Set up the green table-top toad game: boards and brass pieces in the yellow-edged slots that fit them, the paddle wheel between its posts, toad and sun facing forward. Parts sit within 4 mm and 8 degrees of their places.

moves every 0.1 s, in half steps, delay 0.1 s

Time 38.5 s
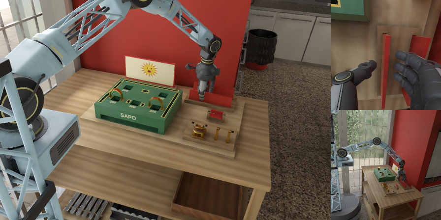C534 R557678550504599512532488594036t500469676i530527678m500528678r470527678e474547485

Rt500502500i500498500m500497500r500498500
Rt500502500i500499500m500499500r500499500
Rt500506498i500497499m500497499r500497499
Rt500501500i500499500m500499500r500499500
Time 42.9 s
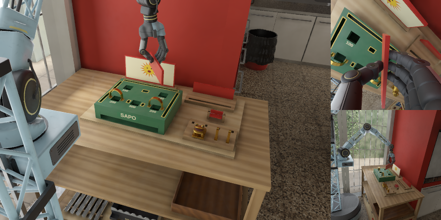C534 R489631550512599502597488521004t500484675i530511678m500511677r470511678e405506480

R410476501497538501500
R410478501497538501500e422498489
R408484502497538501500
R405490503497538501500
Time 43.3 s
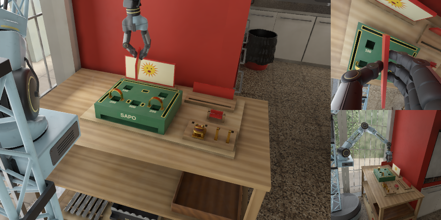C534 R472627550512599498599488497004t500484675i530511678m500511677r470511678e394504478

R405502503500536500500
R404516500500534500500
R413538500499526502500
R430558503497514501500
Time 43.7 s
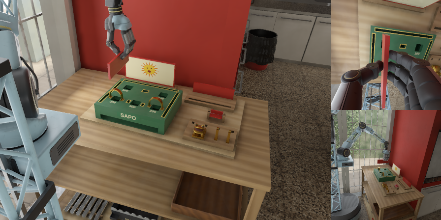C534 R450630550511599495595488471004t500484675i530511678m500511677r470511678e376506475

R457576499497506501500e470536525
R477584501e483538532
R491578500e496534532
R500566500e503528527
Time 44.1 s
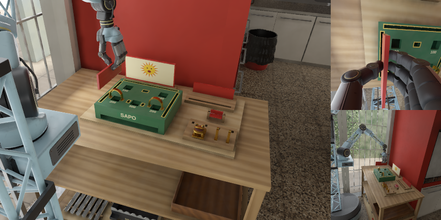C534 R444646550511599494594488468004t500484675i530511678m500511677r470511678e372513481

R501544498
R500526500
R500512500
Rt500521491m500487495r500488495
